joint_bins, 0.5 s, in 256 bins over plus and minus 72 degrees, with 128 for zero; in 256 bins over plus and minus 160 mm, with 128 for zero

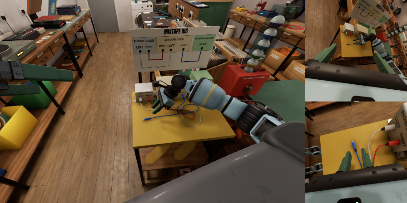R joints 67 39 -52 80 86 -71 -52, 562 -198 892, 12 57 -82, 98 -22 -1, 30. L joints 87 40 -33 135 -103 86 63, 408 97 1249, 53 -63 -56, -48 -77 42, 110. Torso joints 479. Base. Camera 139 -29 1403, 67 -25 -70, -35 -94 0

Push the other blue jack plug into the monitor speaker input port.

130 122 126 121 131 123 114 69 128 128 128 128 128 128 128 255 128 128 128 128
